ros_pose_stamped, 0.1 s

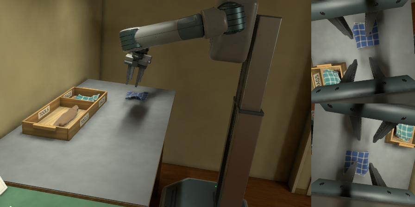R 539 -235 124, 15 12 -98, 99 0 15, 46. L 539 -130 123, 14 -12 -98, -99 0 -15, 46. Base. Camera 225 1503 604, 9 -94 -34, -99 -13 10
right_pose: {position: {x: 0.5385, y: -0.2347, z: 0.1241}, orientation: {x: 0.702, y: 0.706, z: 0.096, w: 0.012}}
right_gripper: {position: 0.0458}
left_pose: {position: {x: 0.5390, y: -0.1303, z: 0.1231}, orientation: {x: -0.701, y: 0.707, z: -0.094, w: 0.008}}
left_gripper: {position: 0.0459}
base: {forward: 0.0000, left: 0.0000, turn_left: 0.000}

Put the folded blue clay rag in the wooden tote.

right_pose: {position: {x: 0.4928, y: -0.2811, z: 0.1030}, orientation: {x: 0.703, y: 0.706, z: 0.087, w: -0.001}}
left_pose: {position: {x: 0.4925, y: -0.1768, z: 0.1025}, orientation: {x: -0.702, y: 0.707, z: -0.086, w: -0.001}}
